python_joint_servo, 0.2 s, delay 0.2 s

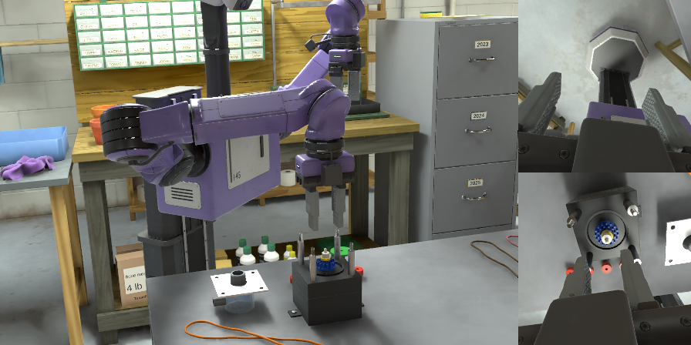R joints 137 60 56 104 -29 -114 121, 477 -302 172, 1 0 -100, -72 -70 -1, 36. L joints 153 47 74 112 94 130 -161, 324 152 322, 0 0 -100, 0 -100 0, 94. Torso joints 683. Base. Camera 920 -1253 550, -50 82 -26, 86 51 -4
right.servo_j([2.395, 1.044, 0.981, 1.811, -0.514, -1.984, 2.112])
right.gripper.move(0.036)
left.servo_j([2.670, 0.814, 1.298, 1.962, 1.643, 2.267, -2.809])
left.gripper.move(0.094)
torso.move(0.683)
base.move(0.000, 0.000, 0.000)

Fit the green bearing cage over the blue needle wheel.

right.servo_j([2.391, 0.878, 1.020, 1.927, -0.494, -1.834, 2.273])
right.gripper.move(0.049)
left.servo_j([2.669, 0.813, 1.298, 1.961, 1.643, 2.266, -2.809])
